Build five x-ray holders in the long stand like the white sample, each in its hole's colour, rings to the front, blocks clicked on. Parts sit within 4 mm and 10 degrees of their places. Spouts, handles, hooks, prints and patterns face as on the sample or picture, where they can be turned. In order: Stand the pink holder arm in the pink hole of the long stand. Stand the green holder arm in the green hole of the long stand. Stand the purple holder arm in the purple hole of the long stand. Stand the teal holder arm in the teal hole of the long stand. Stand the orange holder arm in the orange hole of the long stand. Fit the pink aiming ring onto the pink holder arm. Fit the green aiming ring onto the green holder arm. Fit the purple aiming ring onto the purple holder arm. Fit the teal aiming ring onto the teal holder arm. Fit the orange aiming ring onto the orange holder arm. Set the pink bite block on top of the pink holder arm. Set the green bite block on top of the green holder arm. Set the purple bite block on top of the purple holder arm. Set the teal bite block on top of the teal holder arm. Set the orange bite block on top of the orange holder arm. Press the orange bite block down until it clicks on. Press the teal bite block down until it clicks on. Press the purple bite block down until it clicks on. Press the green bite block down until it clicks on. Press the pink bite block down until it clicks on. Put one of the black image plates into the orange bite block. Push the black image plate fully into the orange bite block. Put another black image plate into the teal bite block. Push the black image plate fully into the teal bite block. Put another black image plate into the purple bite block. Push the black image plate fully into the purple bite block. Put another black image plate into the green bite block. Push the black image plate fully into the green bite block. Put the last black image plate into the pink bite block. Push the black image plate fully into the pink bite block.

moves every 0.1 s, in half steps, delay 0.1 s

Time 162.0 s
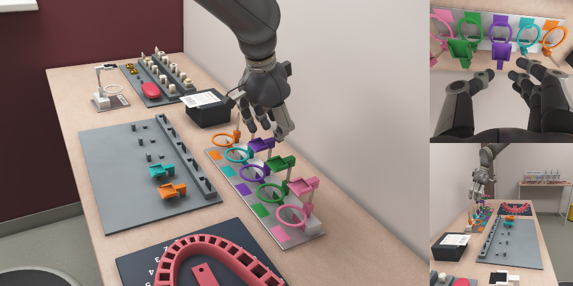C534 R539608427527594520452495588028t500473676i530538678m500525678r470538678e439495388

R429504505500502500500
R419528505
R414542504500502500500
R414542504500502500500
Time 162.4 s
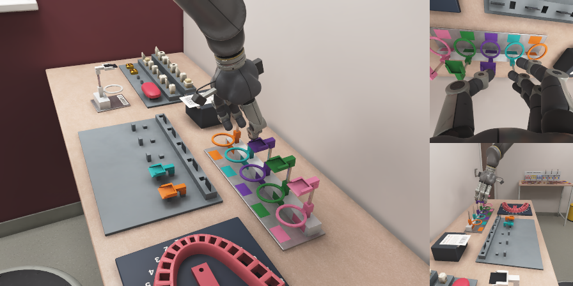C534 R523610428527594520453495588028t500473676i530538678m500525678r470538678e432484387

R415542506500502500500
R415542506
R415542506500502500500
R414542504
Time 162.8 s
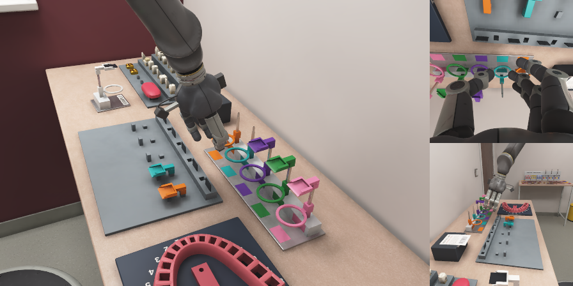C534 R504620429528594519455495589028t500473676i530538678m500525678r470538678e428478389

R415542506
R416544505501502502500
R426540505
R440532502500500500500
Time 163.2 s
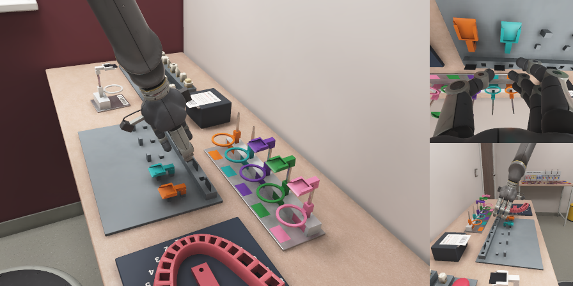C534 R485629430529594519456495590028t500473676i530538678m500525678r470538678e426476395

R466518501
R488506501
hold
hold
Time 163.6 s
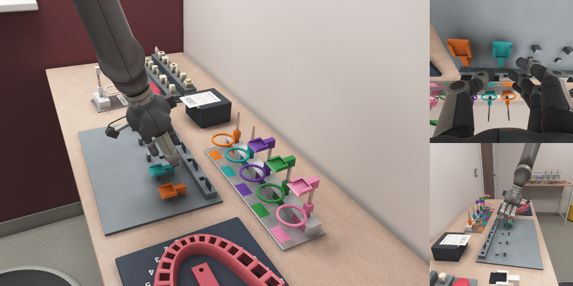C534 R479633431529594519456495590028t500473676i530538678m500525678r470538678e426476400

R500520500
R502538499
R502542499
R502534499
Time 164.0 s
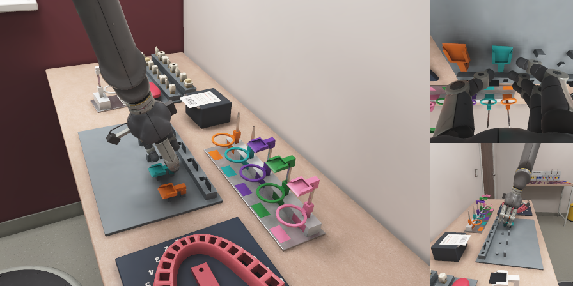C534 R479638431528594519456495590028t500473676i530538678m500525678r470538678e429479401

R498518501
hold
hold
hold
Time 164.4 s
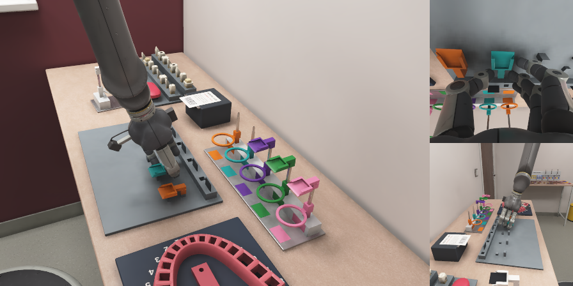C534 R479641431529594519456495590028t500473676i530538678m500525678r470538678e432483402

Rt500508500m500488500
hold
hold
hold
Rt500503500m500497500
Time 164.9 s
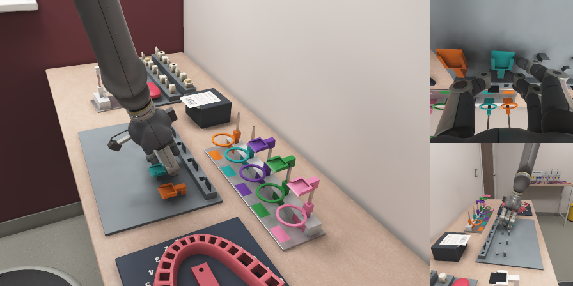C534 R479641431529594519456495590012t500479676i530538678m500515678r470538678e432483402

Rt500504500m500495499
Rt500505499m500493498
Rt500506499m500492497
Rt500506498m500491497
Rm500490496
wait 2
R500470500
R506436501
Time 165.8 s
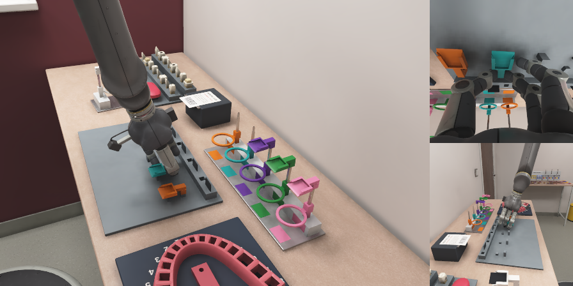C534 R479641431529594519456495590009t500481676i530538678m500514679r470538678e432483402

R524416505
R549414509
R575428514
R590442518e502502483
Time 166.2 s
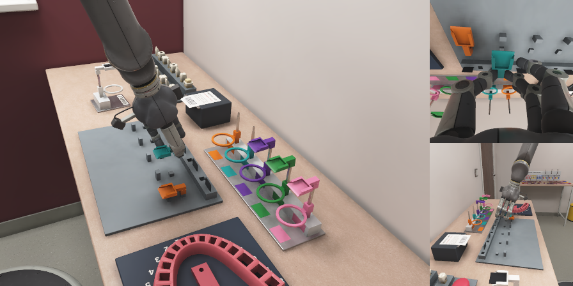C534 R484625432529594519456495590009t500481676i530538678m500514679r470538678e424473397

R594450520500498500500
R595450521
R597452520
R598456522
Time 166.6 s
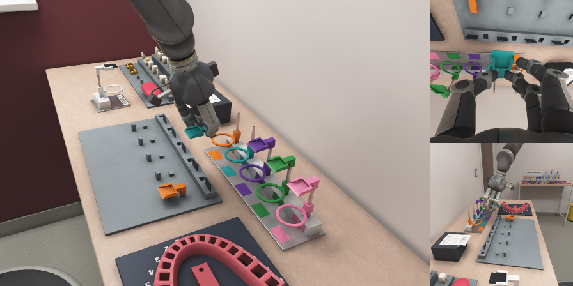C534 R505613436528594519455495589009t500481676i530538678m500514679r470538678e425475394

R596468528500498500500
R588482532
R565508527
R538526517500500497500
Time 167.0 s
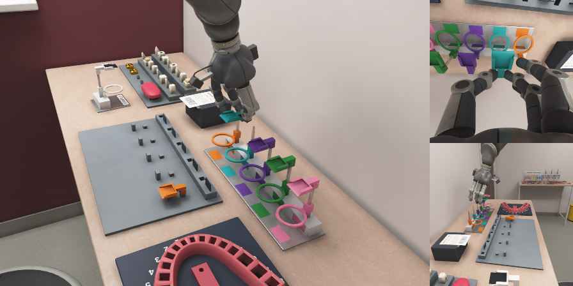C534 R526606442527594519454495589009t500481676i530538678m500514679r470538678e433484396

R519524508
R511514504
hold
R500502500
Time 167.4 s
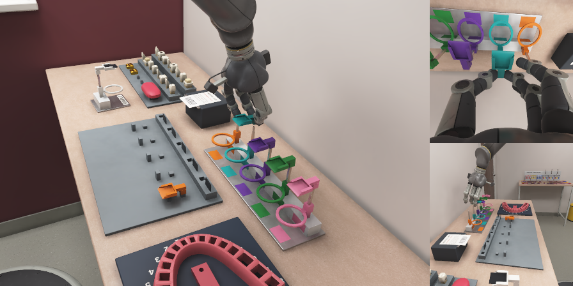C534 R532610445528594520454495589009t500481676i530538678m500514679r470538678e437490399

hold
hold
R500504500501498502500
R498510501501496502500
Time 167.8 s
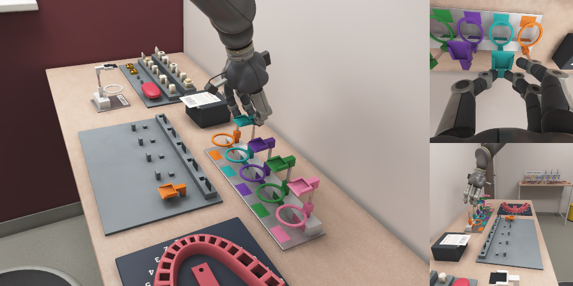C534 R532611445528594520454495589009t500481676i530538678m500514679r470538678e437490399

R499514498
R500514500
R498516501
R498516501
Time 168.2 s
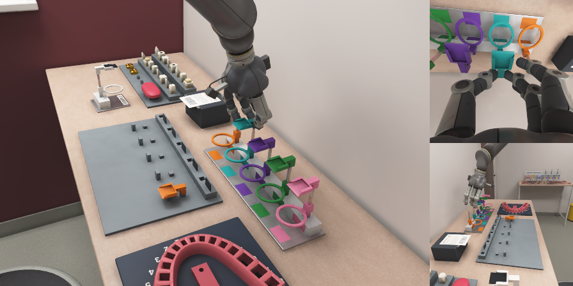C534 R532613445527594521453494588009t500481676i530538678m500514679r470538678e438492398

R500510500
hold
hold
Rt500488500m500512500
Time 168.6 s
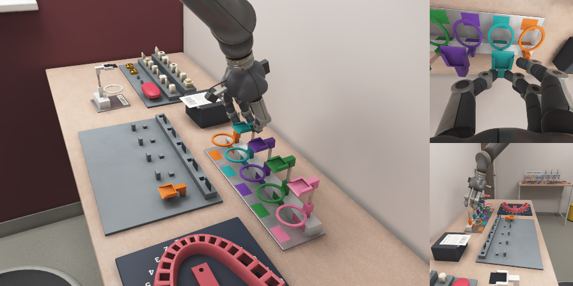C534 R531616445527594521453494588009t500481676i530538678m500514679r470538678e439494398

Rt500479499m500511499
Rt500480497m500510498
Rt500489499m500508500
Rt500503500m500503500
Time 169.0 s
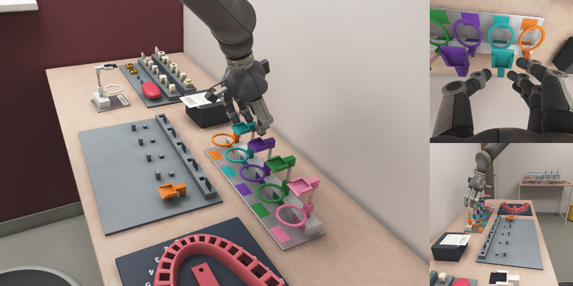C534 R531616445527594521453494588036t500464675i530538678m500523677r470538678e439494398

Rt500509501m500501501
Rt500509501m500499501
hold
Rt500503500m500499500
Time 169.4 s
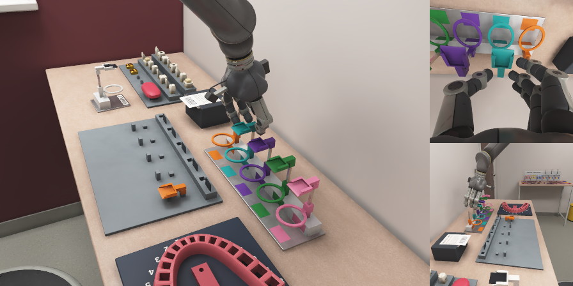C534 R531616445527594521453494588032t500471676i530538678m500526678r470538678e439494398

Rt500502500
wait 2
R500472500
R495446496
R476450481
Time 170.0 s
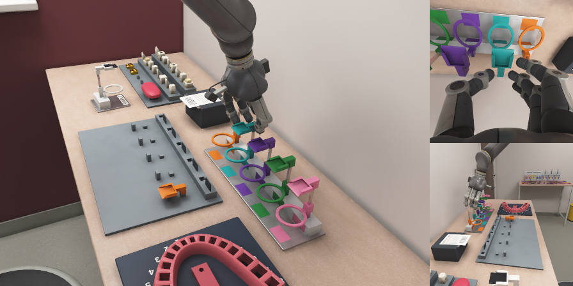C534 R532614445527594521453494588028t500473676i530538678m500525678r470538678e438492398

R454476465498502501500
R440510452
R431538447500502500500
R427550445
